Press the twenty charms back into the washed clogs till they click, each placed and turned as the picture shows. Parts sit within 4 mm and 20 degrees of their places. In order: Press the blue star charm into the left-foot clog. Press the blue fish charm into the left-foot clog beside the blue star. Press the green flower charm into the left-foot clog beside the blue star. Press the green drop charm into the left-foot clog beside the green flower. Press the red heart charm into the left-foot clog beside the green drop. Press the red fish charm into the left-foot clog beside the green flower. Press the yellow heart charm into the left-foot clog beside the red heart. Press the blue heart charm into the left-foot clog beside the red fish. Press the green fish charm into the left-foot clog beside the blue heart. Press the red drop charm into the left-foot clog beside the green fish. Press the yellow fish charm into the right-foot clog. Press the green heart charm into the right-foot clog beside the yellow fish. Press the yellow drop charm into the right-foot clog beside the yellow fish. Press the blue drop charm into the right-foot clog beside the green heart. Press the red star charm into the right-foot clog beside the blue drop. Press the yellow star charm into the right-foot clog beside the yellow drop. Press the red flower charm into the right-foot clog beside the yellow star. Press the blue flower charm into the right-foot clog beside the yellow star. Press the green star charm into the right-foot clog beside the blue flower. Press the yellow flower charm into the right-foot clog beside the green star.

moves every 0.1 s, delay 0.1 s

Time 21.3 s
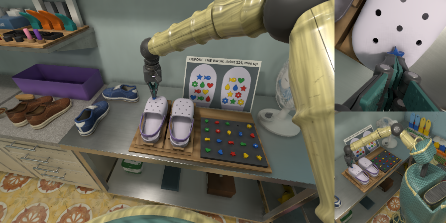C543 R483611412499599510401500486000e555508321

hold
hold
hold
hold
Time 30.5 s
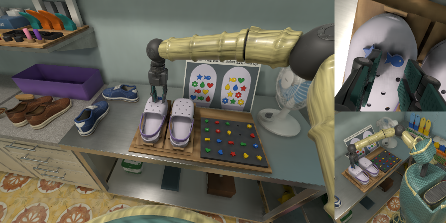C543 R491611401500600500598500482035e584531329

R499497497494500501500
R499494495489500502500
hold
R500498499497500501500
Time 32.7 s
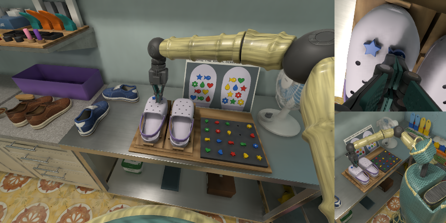C543 R491612400498599490598500482000e582534331

R500503500e502505501
R500491501e501500499
R500488501
hold
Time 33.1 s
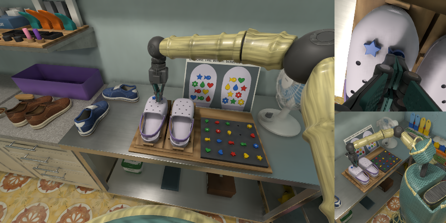C543 R491609400498599489598500482000e582533330

hold
R501500500
R500501500
hold
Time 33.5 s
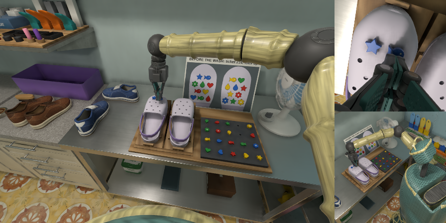C543 R491609400499599489598499482000e582533330

R499499499
R499499499
hold
hold
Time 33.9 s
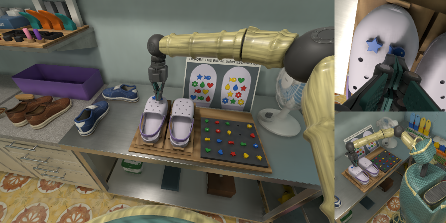C543 R490608399499599489598499482000e582533330

hold
R517496493506499499535
R535492485511498499500e542477478
R547488478509497500500e552481474
R550489476503497500500e550488475
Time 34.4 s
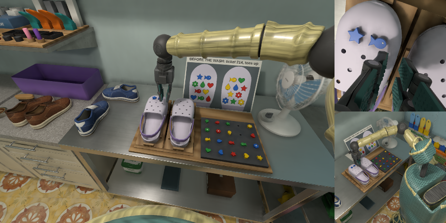C543 R503606394500600500599500484036e596526323

R550493478500497499500e548492474
R550496478499497499500e546495473
R551499476499498500500e545498472
R552504476499498500500e545501471
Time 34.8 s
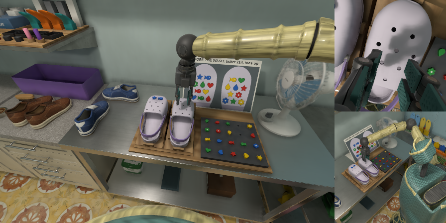C543 R525603384500600501599500488035e617523310

R550513477499497500500e543507473
R546522479499497500500e539511475
R538533482499497499500e531516482
R529541486499497499500e523521490
